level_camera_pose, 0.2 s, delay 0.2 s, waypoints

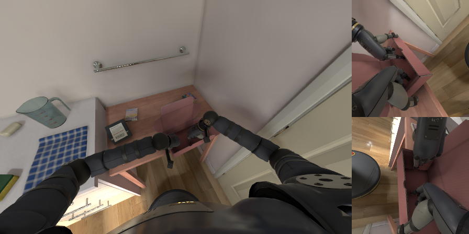R 127 659 333, 32 95 -5, -93 33 18, 62, tips 17 -8 123, 15 96 127, 6 43 75, -10 41 66, -21 39 60. L -40 650 293, -37 91 20, -86 -25 -44, 27, tips 15 -21 124, 14 -83 125, 6 -43 74, -10 -40 66, -22 -39 60. Base. Head -10 52. Camera 692, 0 79 62, 100 0 0
R532665333532595495407533518062t500500500i500500500m500500500r500500500l500500500 L490663323463591520414475456027t500500500i500500500m500500500r500500500l500500500 B500500500 E500500

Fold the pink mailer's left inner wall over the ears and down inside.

R532667333535593493408536517069t495501499i502521491 L490664324464591520414476455024t500496500i501501500m500500499 E497500
